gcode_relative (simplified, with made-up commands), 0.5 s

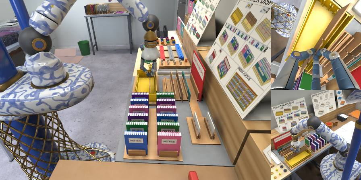R 503 156 89, -2 -1 -100, 100 -2 -2, 0, tips 0 -9 146, 5 4 145, -5 4 145. Base. Camera 498 -624 507, -9 83 -55, 100 6 -6

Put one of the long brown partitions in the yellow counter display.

G91 G1 X0.4 Y-0.6 Z-35.3 A0.0 B0.0 C0.0 S26.2
